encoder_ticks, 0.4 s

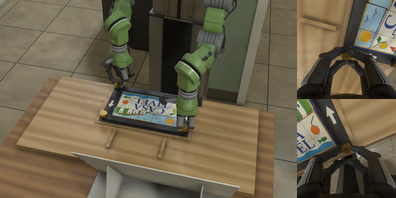R joints -20 -49 68 84 133 129 -98, 333 -107 57, 0 0 -100, -31 -95 0, 18, tips 18 -17 146, 18 17 146, -18 6 142, -18 -6 142. L joints 0 10 6 98 118 151 136, 484 199 55, 0 0 -100, -95 -32 0, 0, tips 19 3 146, 18 -4 146, -18 -2 145, -18 5 145. Torso joints 808. Base. Camera 1394 403 1004, -70 -26 -66, -35 94 1
1823,1493,2818,3004,3567,3517,928,18,18,-17,146,18,17,146,-18,6,142,-18,-6,142,2050,2160,2112,3168,3388,3761,3600,0,19,3,146,18,-4,146,-18,-2,145,-18,5,145,808,0,0,2048

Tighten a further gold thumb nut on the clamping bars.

1808,1590,2718,3044,3524,3584,1495,3,19,-6,142,18,2,140,-18,3,141,-18,-3,140,2049,2124,2185,3122,3404,3742,3010,0,18,-11,139,18,18,134,-18,15,135,-18,-14,135,808,0,0,2048
